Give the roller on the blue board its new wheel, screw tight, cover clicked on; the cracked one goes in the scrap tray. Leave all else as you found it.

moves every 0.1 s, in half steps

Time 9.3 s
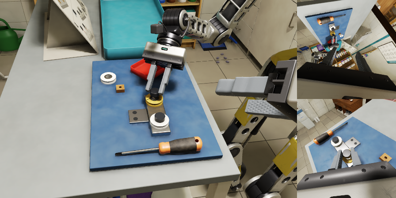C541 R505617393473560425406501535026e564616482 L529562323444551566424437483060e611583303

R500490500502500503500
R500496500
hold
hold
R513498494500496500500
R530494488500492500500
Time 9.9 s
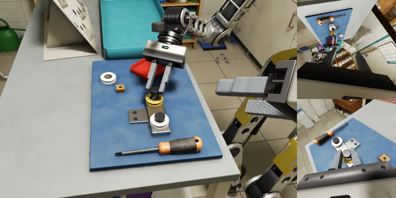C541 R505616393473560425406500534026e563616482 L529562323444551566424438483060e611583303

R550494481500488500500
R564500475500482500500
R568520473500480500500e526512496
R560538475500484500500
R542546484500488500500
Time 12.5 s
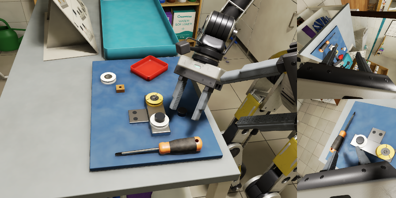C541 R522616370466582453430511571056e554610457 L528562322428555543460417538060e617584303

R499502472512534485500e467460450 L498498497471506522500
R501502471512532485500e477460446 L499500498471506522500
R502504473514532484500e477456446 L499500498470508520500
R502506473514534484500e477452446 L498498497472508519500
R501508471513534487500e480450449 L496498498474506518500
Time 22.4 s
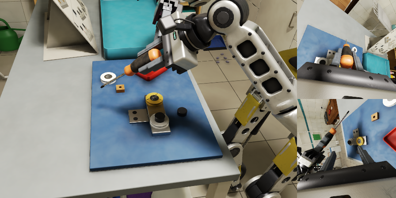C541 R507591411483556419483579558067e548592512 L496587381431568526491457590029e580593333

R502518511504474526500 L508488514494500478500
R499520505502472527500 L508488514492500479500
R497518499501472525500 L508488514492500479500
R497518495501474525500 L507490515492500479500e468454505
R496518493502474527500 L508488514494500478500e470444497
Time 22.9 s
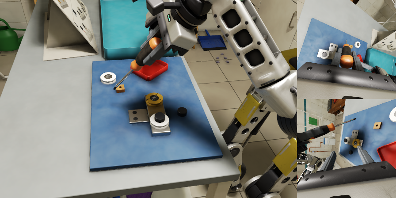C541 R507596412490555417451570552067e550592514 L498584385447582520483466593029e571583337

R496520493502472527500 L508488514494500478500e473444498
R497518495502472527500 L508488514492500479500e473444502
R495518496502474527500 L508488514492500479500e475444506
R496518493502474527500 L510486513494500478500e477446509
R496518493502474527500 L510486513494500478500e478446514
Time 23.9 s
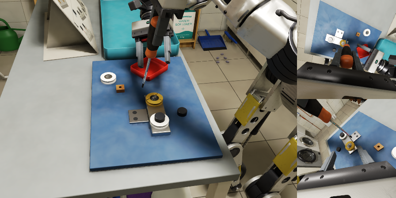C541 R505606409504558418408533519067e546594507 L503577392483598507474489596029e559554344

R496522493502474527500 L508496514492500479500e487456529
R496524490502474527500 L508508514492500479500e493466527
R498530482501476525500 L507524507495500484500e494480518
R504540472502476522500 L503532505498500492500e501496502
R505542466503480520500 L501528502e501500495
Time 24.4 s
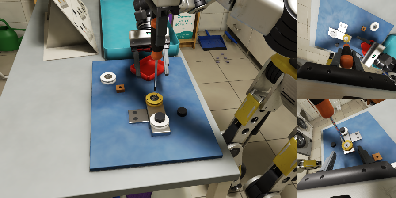C541 R504613406509561421401509496067e544596502 L505580395500600500473500596029e557547349

R504534472500486516500 L500514500
R504522484501492509500
R501510495
hold
hold
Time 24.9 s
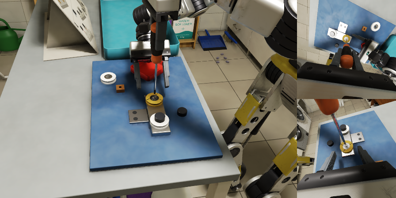C541 R504619401510563423401500487067e544597498 L505582395500600500473500596029e557547349

hold
R502510492
R503522486
R504528484
R501528486
R501524490
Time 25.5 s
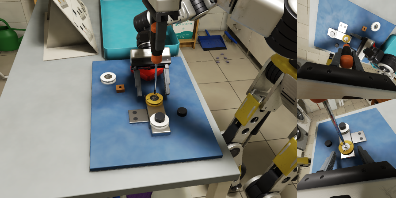C541 R505624398510563423401500487067e544599495 L505582395500600500473500596029e557547349

R500518496
R499510498
hold
hold
R500500500500500500460
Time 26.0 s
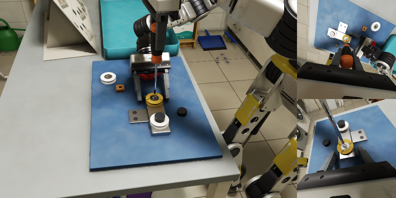C541 R505627397510563423401500487067e545600495 L505582395500600500473500596029e557547349

R500500500498500501460
R500500500500500500460
R500500500500500500490
R500500500500500500490
R500500500500500500490
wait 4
L499502498
L499506498e501494497
L499512498e501490495
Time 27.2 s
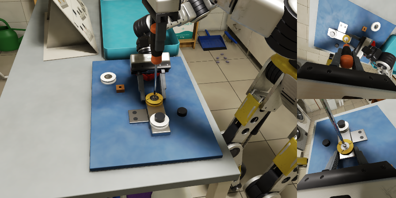C541 R505627397510563423401500487048e545600495 L505583395500600500473500596029e558546348

L500516500e501498495
L500512500e501502497
L500510500500494500500e502506496
L499510498502458499500e501508497
L499510498502418499500e501506497
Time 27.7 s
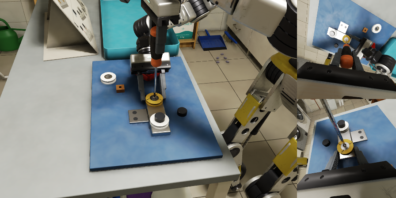C541 R505627397510563423401500487048e545600495 L505585395500600500461500592029e558546348

L499510498500398500500
L500510500500394500500
L500510500500394500500
L500510500500394500500
L500510500500394500500e501494497
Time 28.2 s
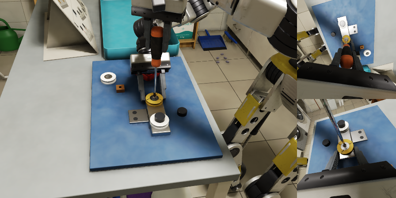C541 R505627397510563423401500487048e545600495 L505585395499600500402499521029e558546348

L500510500502394499500e503494493
L499508498502394499500
L500508500500394500500
L500508500500392500500
L500508500500394500500
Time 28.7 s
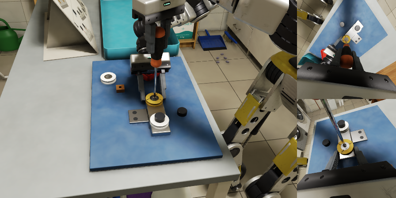C541 R505627397510563423401500487048e545600495 L505585394500600500427499431029e558545347

L500508500500394500500
L500508500500394500500
L500508500500394500500
L500508500500394500500
L500508500500394500500
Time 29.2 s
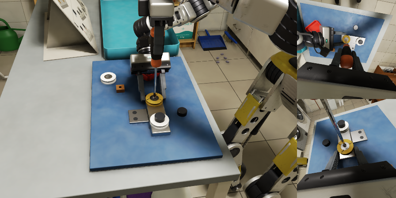C541 R505627397510563423401500487048e545600495 L505585394500600500516500401029e558545348

L500508500500394500500
L500508500500394500500
L500508500500394500500
L500508500500394500500
L498508501500396500500
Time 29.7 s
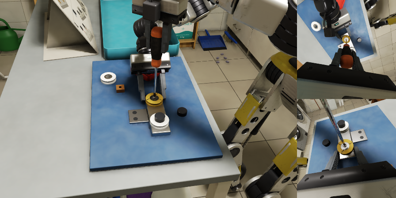C541 R505627397510563423401500487048e545600495 L505585395500600500586500449029e558545348

L498508501500396500500e500498500
L500508500500400500500e501494497
L500508500500436500500
L500508500500476500500
hold
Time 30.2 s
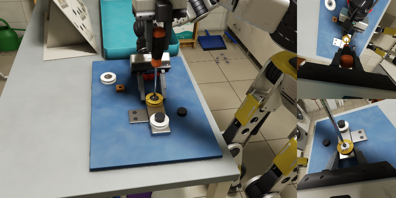C541 R505627397510563423401500487048e545600495 L505585395500600500597500523029e558544348

hold
L499498498
L499490498500508500500
L500488500500544500500
L500492500500584500500
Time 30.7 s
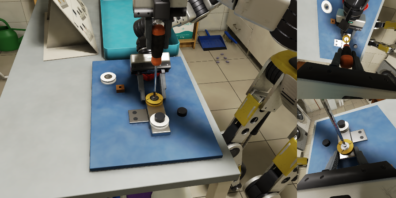C541 R505627397510563423401500487048e545600495 L505584395500600500600500509029e558543348

L500498500500602500500
L500500500500606500500
L500500500500608500500
L500498500500606500500
L500498500500606500500
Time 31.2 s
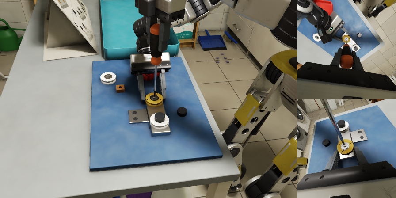C541 R505627397510563423401500487048e545600495 L505583395500600500556500417029e558542348

L500500500500608500500
L499500498500608500500
L499500498500606500500
L500500500500606500500
L500500500500608500500
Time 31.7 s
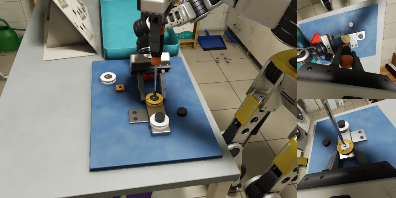C541 R505627397510563423401500487048e545600495 L505583395500600499460499408029e558542348

L500500500500608500500
L500500500500606500500
L500498500500606500500
L500498500500608500500
L500500500502608499500
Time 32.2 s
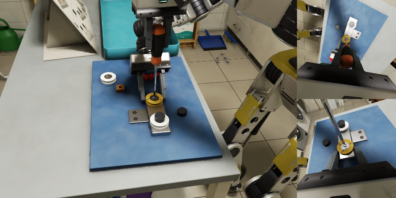C541 R505627397510563423401500487048e545600495 L505583394500600500401499484029e558542347

L500500500502606499500
L500500500500606500500
L498500501500608500500
L498500501500608500500
L501498502500606500500
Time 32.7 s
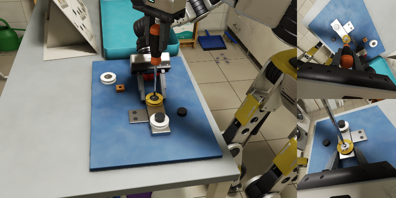C541 R505627397510563423401500487048e545600495 L505583395500600500433500574029e558542347

L501498502500606500500
L500500500500600500500
L500500500500564500500
hold
L500500500500504500500
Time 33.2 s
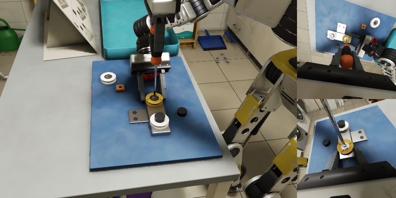C541 R505627397510563423401500487048e545600495 L505583395500600500484500599029e558542348

hold
hold
L502508499
L502514499500492500500
L500510500500456500500
L500504500500416500500
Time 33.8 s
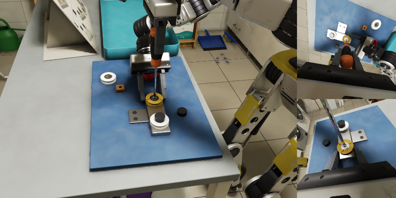C541 R505627397510563423401500487048e545600495 L505585395500600501472499596029e558543347

L500502500500396500500
L500502500500392500500
L500502500500392500500e498508501
L500502500500394500500
L500502500500394500500
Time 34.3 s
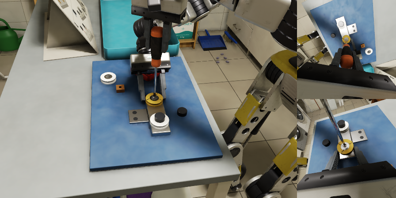C541 R505627397510563423401500487048e545600495 L505585395499600500405499530029e558543347

L500502500500392500500
L500502500500392500500
L500502500500394500500
L500502500500394500500
L500502500500392500500
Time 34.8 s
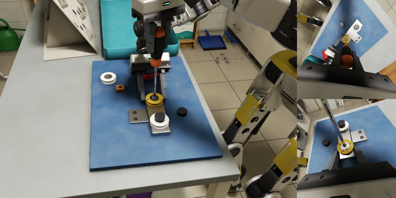C541 R505627397510563423401500487048e545600495 L505585394500600500423499436029e558543347

L500502500500392500500
L500502500500392500500
L500502500500392500500
L500502500500394500500
L500502500500394500500
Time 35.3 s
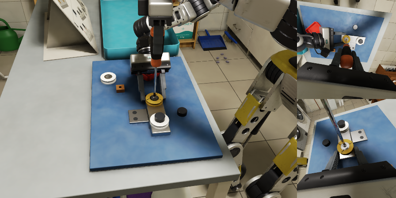C541 R505627397510563423401500487048e545600495 L505585394500600500512500401029e558543347

L500502500500392500500
L500502500500392500500
L500502500500392500500
L500502500500392500500e500508500
L500502500500394500500
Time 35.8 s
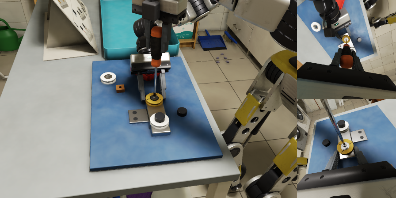C541 R505627397510563423401500487048e545600495 L505585395500600500590500457029e558544348

L500502500500394500500
L499502498500400500500
L499496498500436500500
L499488498500484500500
L500488500500540500500
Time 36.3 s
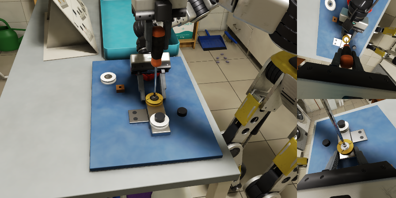C541 R505627397510563423401500487048e545600495 L505584394500600500598500521029e558544348

L500494500500584500500
L500498500500604500500
L500498500500606500500
L500500500500606500500
L500500500500608500500
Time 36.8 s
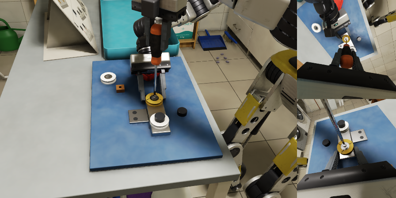C541 R505627397510563423401500487048e545600495 L505583394501600500578499437029e558543348

L500500500500608500500
L500498500501606502500
L500500500501606502500
L500500500500608500500
L500500500500608500500
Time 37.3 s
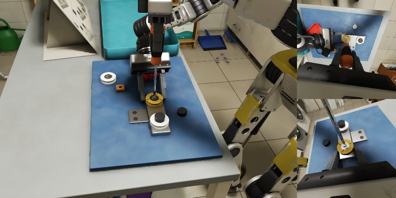C541 R505627397510563423401500487048e545600495 L505583394500600500489500401029e558542347

L500500500500606500500
L500500500500606500500
L500498500500608500500
L500498500500608500500
L500500500500606500500
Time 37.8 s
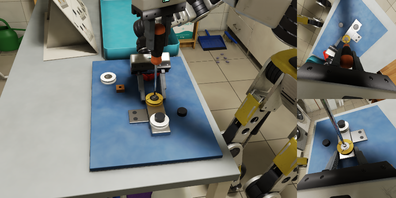C541 R505627397510563423401500487048e545600495 L505583394500600500415500447029e558542347

L500500500500606500500
L500500500500608500500
L500500500500608500500
L500500500500606500500
L500498500500606500500
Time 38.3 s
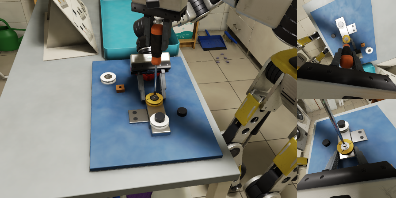C541 R505627397510563423401500487048e545600495 L505583394500600500414500551029e558542347

L501498502500608500500
L501500502500608500500
L500500500500600500500
L500500500500562500500
L500498500500522500500
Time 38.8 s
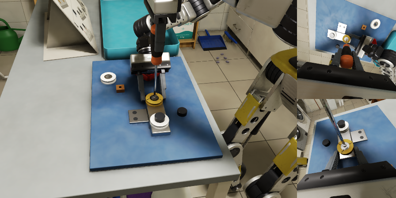C541 R505627397510563423401500487048e545600495 L505583394500600501483499599029e558542347

hold
hold
L498508501500500500500
L498514501500494500500
L500512500500456500500e497514502
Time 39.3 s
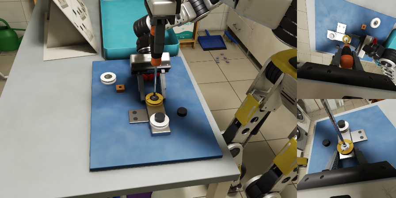C541 R505627397510563423401500487048e545600495 L505585395500600500483500599029e558542347

L500504500500416500500
L500502500500396500500
L500502500500392500500
L500502500500394500500
L500502500500394500500
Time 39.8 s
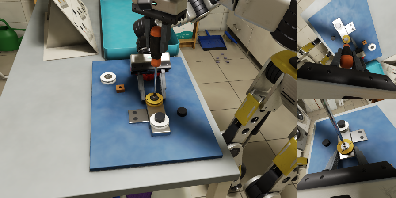C541 R505627397510563423401500487048e545600495 L505585395500600500412500548029e558543347

L500502500500392500500
L500502500500392500500
L500502500500392500500
L500502500500392500500
L502502499500394500500
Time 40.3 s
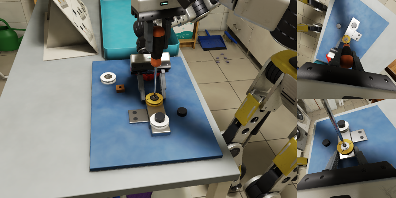C541 R505627397510563423401500487048e545600495 L505585395500600499412500452029e558543348

L502502499501394502500
L499502498500392500500
L499502498502392499500
L500502500500392500500
L500502500500394500500
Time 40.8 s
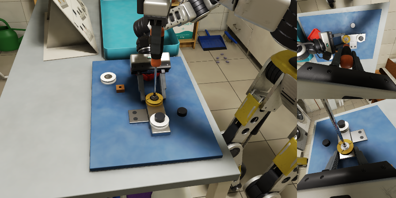C541 R505627397510563423401500487048e545600495 L505585394500600500493500400029e558543347

L500502500500394500500e500510500
L500502500500392500500
L500502500500392500500
L500502500500392500500
L500502500500392500500
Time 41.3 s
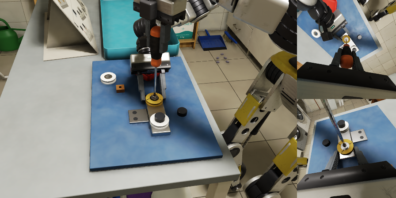C541 R505627397510563423401500487048e545600495 L505585394500600500580500440029e558544348

L500502500500394500500
L500502500500394500500
L500502500500400500500
L500496500500436500500
L500488500500484500500
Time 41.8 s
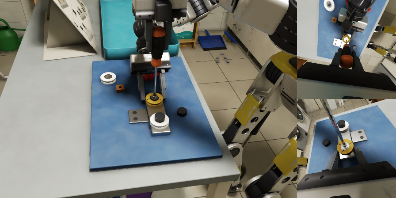C541 R505627397510563423401500487048e545600495 L505585395500600500598500521029e558545348

L500488500500540500500
L500494500500584500500
L499498498500604500500
L500498500500606500500
L500500500500606500500
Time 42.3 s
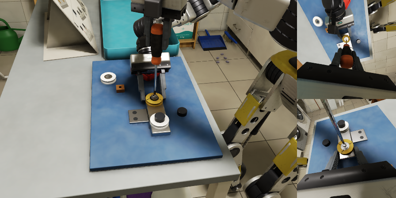C541 R505627397510563423401500487048e545600495 L505583394501600500589499454029e558543348

L500500500500608500500
L500500500501608502500
L500498500501606502500
L500498500500606500500
L498500501500608500500
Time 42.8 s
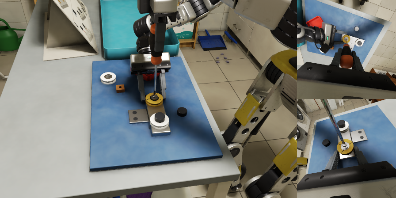C541 R505627397510563423401500487048e545600495 L505583394500600500509500400029e558543348

L498500501500608500500
L500500500500606500500
L500500500500606500500
L500500500500608500500
L500500500500608500500
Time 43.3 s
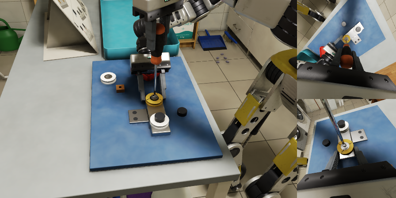C541 R505627397510563423401500487048e545600495 L505583395500600500421500439029e558542348

L500500500500606500500
L500498500500606500500
L500498500500608500500
L500500500500608500500
L500500500500606500500
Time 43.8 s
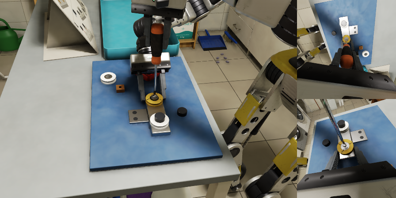C541 R505627397510563423401500487048e545600495 L505583395500600500406500533029e558542348

L500500500500606500500
L500498500500608500500
L500498500500608500500
L500500500500600500500
L500500500500562500500
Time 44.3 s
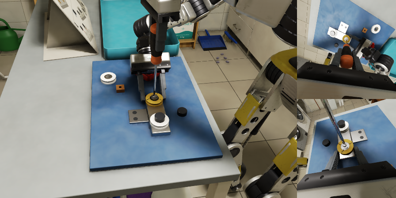C541 R505627397510563423401500487048e545600495 L505583395499600500475500597029e558542347

L500500500500522500500
L500500500500504500500
hold
hold
L500506500
L501512502500492500500
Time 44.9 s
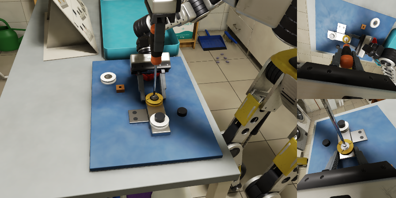C541 R505627397510563423401500487048e545600495 L505584395500600500485500599029e558542347

L500510500500456500500e498514501
L500504500500416500500
L499502498500398500500
L499502498500394500500
L499502498500392500500
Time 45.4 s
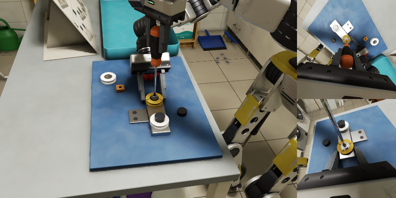C541 R505627397510563423401500487048e545600495 L505585395500600500424500565029e558544347

L502502499500392500500
L502502499500392500500
L500502500500392500500
L500502500500394500500
L500502500500394500500
